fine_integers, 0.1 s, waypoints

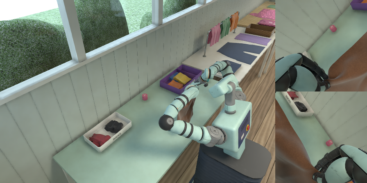R 392 -110 293, -8 -2 -100, 97 22 -8, 2, tips 13 34 103, 18 48 105, 4 49 105. L 391 116 294, -9 -1 -100, -100 -2 9, 1, tips 13 -34 103, 18 -48 105, 4 -48 104. Base. Camera -134 1126 1267, 54 -59 -59, -76 -65 -5
39249,-10969,29326,-19293,-24110,1026,218,1263,3393,10314,1807,4835,10487,372,4907,10475,39126,11558,29391,21910,-21577,-908,142,1327,-3371,10331,1755,-4780,10464,362,-4765,10414,0,0,0

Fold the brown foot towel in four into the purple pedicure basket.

39345,-10999,29318,-19329,-24056,933,0,1464,4714,9786,1716,3816,10089,416,4409,10251,39109,11564,29398,21879,-21727,-841,53,1457,-4699,9791,1705,-3944,10136,319,-4620,10245,-7,79,0
